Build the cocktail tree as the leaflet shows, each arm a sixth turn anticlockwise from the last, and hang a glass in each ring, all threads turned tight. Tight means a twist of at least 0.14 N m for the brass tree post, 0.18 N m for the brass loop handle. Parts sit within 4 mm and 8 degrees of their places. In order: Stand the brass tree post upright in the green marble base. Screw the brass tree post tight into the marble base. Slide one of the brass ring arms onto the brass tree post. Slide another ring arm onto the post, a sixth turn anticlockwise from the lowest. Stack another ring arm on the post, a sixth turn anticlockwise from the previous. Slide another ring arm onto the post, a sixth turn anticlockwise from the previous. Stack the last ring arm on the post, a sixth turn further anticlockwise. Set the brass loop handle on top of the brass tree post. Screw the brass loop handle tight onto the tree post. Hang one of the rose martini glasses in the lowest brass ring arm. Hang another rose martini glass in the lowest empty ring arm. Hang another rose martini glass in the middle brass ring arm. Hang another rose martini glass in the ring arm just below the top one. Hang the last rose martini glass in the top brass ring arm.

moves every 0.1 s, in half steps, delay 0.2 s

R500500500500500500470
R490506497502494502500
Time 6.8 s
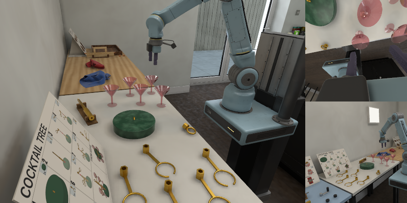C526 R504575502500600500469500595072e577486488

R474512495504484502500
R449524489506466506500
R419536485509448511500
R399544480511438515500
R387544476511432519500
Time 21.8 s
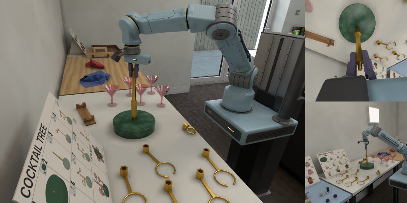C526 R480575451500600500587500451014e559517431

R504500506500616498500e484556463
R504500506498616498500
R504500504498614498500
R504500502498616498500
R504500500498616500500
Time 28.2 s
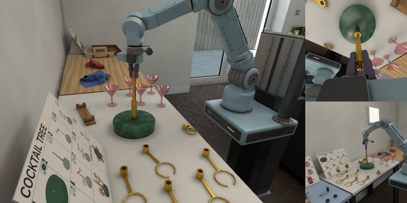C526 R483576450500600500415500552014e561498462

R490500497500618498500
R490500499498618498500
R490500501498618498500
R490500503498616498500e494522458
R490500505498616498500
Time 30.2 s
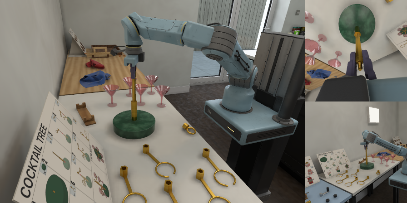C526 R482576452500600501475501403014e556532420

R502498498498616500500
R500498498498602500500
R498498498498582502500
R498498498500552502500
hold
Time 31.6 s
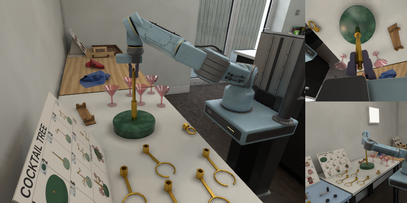C526 R484576451501600500401501485014e551550414

R500498506500470502500
R502500508500440502500
R500500508500412502500
R496500508502394502500
R494500508502386502500e513446519
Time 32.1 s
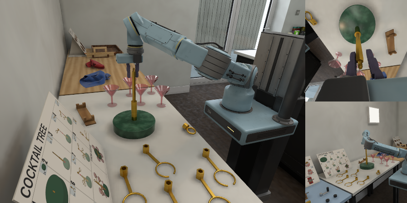C526 R484576452500600500407500463023e552547415

R492500506500384502500e511446525
R490500503500382502500
R490500501500384502500
R490500497500382502500
R490498495500384502500
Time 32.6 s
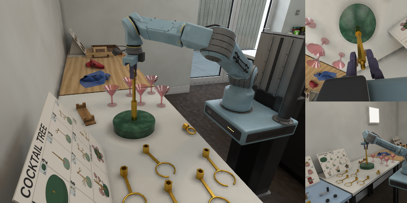C526 R482576453500600500487500401023e556532420

R490498493500384502500
R492500494502384502500e504460536
R494500492502384500500e504464536
R497498490500384500500e504464540
R499498490500384502500e506464540
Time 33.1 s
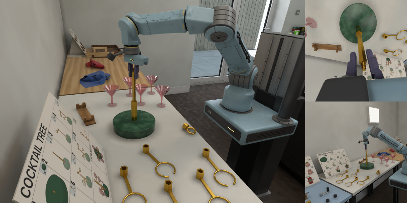C526 R479576452500600500583500444023e558518431

R503500488500384502500e506468538
R505500488500382500500e504470538
R507500490500382500500e504472538
R508500492500384502500e506474536
R510500495500384502500
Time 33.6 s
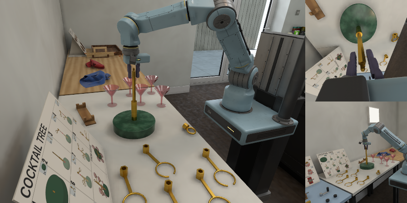C526 R479576449500600500587500549023e559509442

R510498497500384502500
R510498499502384502500
R510500501502384502500
R510500501500382500500
R510500505500386500500
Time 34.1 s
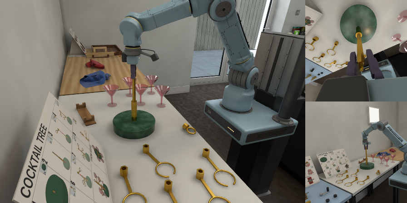C526 R481576448500600500496500600023e561502452

R510500507500388502500
R508500508500388502500e502490528
R503500510500390500500
R498500508500404500500
R496498508500420502500
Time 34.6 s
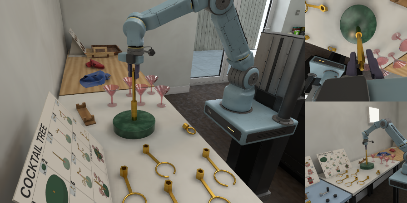C526 R484576449500600500410500543023e561498462

R496498504500452502500
R498500500500482500500
hold
hold
R500500500500500500477
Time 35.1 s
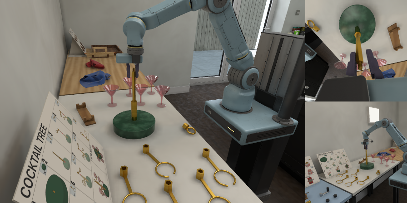C526 R483576451500600500401500485023e560498467

hold
hold
R500500500500506500500
R500500498500528500500
R500500496500554500500
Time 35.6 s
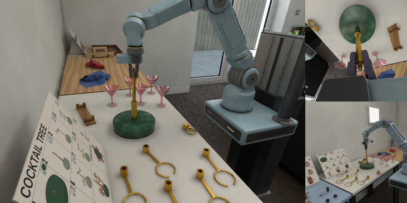C526 R483576451500600500401500484014e560498467

R498500496500582500500
R496500494500602500500
R496500494500610500500e502508464
R494500496500610498500
R494500496500610498500
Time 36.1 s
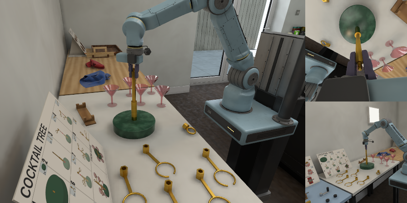C526 R483576450500600500409500542014e560498462

R492500498500612498500
R492500500498614498500e496518460
R492502502498614498500
R492502502498610498500
R492502504498612498500
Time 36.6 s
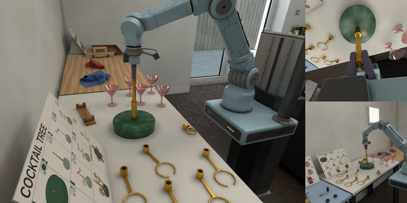C526 R482576449499600500492500600014e561501452

R492502506498612498500
R492502508498612498500
R494502508498612498500e494528460
R495502510498612500500e494532458
R495502510500612500500
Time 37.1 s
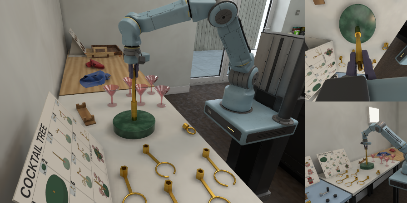C526 R480576449500600500583500556014e560507443

R497502510500612498500
R499502510500612498500
R499502510500612498500
R502502508500612498500e490546459
R504502508500612498500e488550459
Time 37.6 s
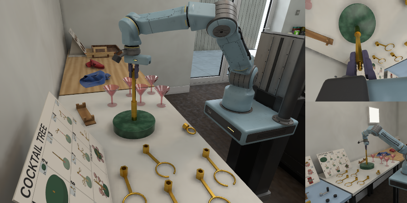C526 R480576451500600500589500455014e559516432

R504500506500612498500e488552463
R504500506498612498500
R504500504498612498500
R504500502498612498500
R502500500498602500500
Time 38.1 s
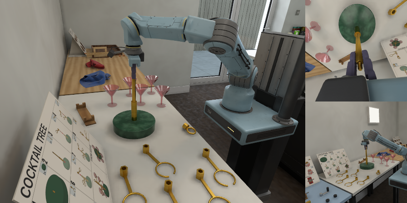C526 R482576452500600500506500400014e557529421

R502500500498588500500
R500500500498576500500
R500500500498564502500
R498500500498550502500
R498500500498538502500
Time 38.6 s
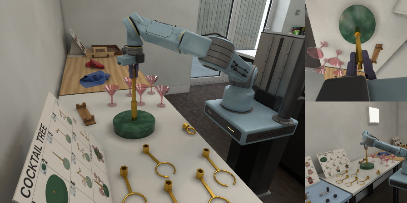C526 R483576451501600500427501432014e554541416

R498500502498526502500
R498500502498516502500
hold
hold
R498498502498502500522
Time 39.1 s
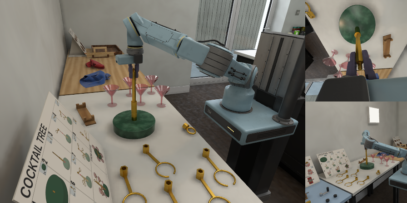C526 R483576451500600500409500458014e552546414

R500496504
R502482504
R504468502500500502500
R504458494502490502500
R499460478504476504500
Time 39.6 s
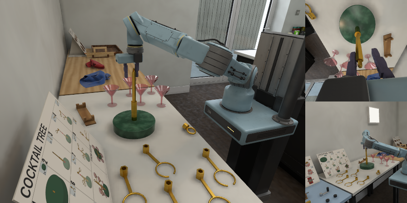C526 R484575451500600500409500459036e552544415

R495490454510454507500
R490522429513434511500
R483544405513420513500e537540452
R481546403511416517500e539544452
R482542401509414519500
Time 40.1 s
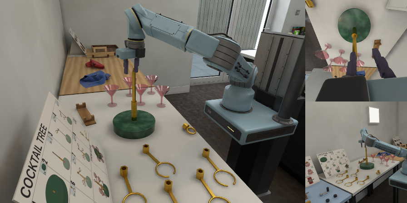C526 R483570442494600505427499432036e558541412

R482542399507414520500
R484544399503414520500
R484550399499414520500
R483558403495414520500e523522481
R487566409493414520500e513520487
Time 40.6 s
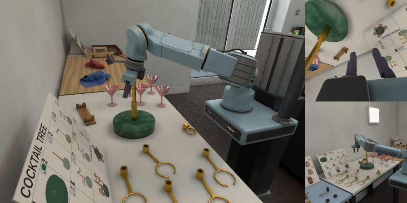C526 R478582415475597500499500400036e569550401

R491574419491414520500e502520492
R492584427487414517500
R493592438483414515500
R497596448483416511500e451518521
R498592458485426509500e447530523
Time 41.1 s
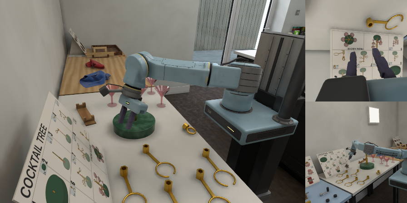C526 R476601391471591470572500431036e571556398

R500586464486442505500e447536523
R499562474490464501500e463534516
R499538484496484500500e484524507
R500518492
hold
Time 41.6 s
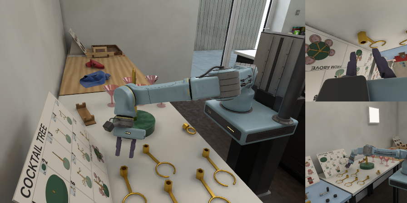C526 R475624380491584446599500484036e559563403

R500500500500500500500
hold
R500502500
R502510500
R504520496
R503528490
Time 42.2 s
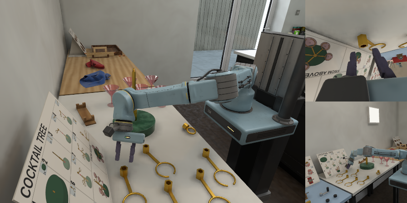C526 R475627379492584446599500486036e559565404

R501530486
R501528486
R503522486
R503516488
R502508494
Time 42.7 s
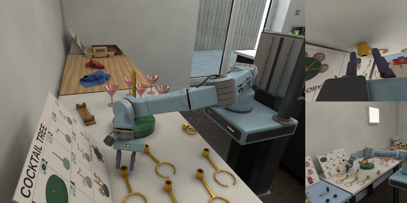C526 R476634376493584446599500486036e559569403

R502502498
hold
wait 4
R500498500
hold
hold
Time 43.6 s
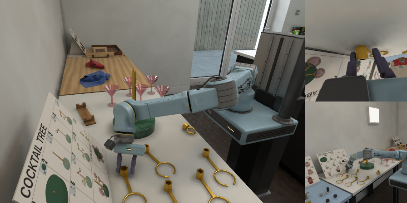C526 R477635374493584446599500486036e559571402

hold
R500500500500500500464
hold
hold
hold
hold
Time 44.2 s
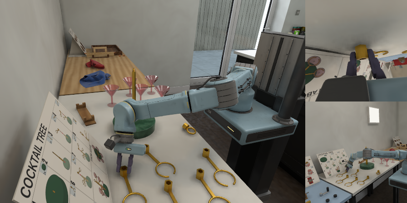C526 R477635374493584446599500486024e559570402

hold
R500496500
R500488500
R500468502
R500444506e504468502
R501424520498496500500e500452508
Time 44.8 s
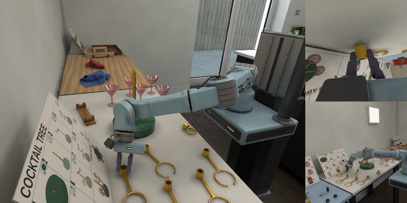C526 R477634374492584446599500486024e559570402

R502412540498490500500e493436518
R499410562500484500500e486428529
R499410580500482500500e482422539
R501412590500480500500
R501412590500478498500
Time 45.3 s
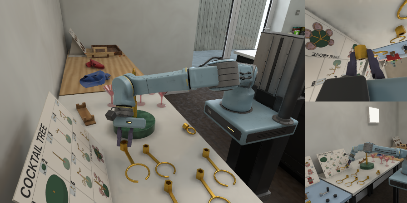C526 R476612385497584446600501495024e559556406

R499412590500478498500
R499412590498478500500
R499412590498478500500e476434571
R499412592500478498500
R501414592500478498500
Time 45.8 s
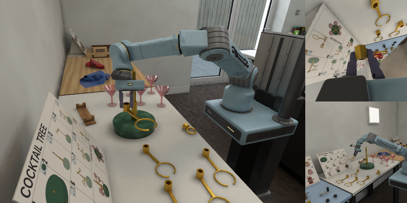C526 R476588409507583445599501515024e552533422

R501412594500478500500
R499416596500478500500
R498422598500478500500
R499438596498480500500
R499462584498484500500
